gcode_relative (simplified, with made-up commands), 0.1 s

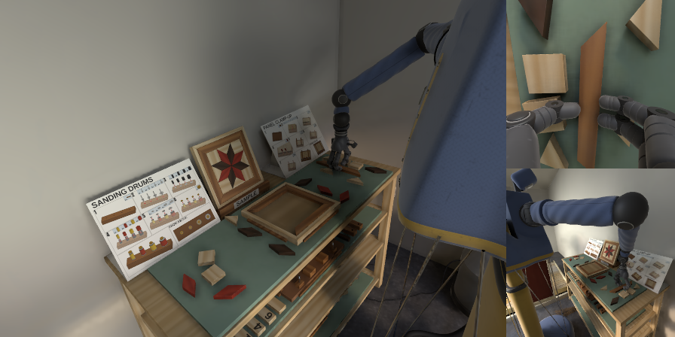R 506 -622 27, 0 0 -100, 28 96 0, 26, tips 0 -27 158, 15 22 160, -15 22 160. Camera 132 752 773, 49 -74 -46, -86 -51 -10

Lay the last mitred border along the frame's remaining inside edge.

G91 G1 X0.2 Y-0.1 Z1.8 A0.0 B0.0 C0.0 S11.1
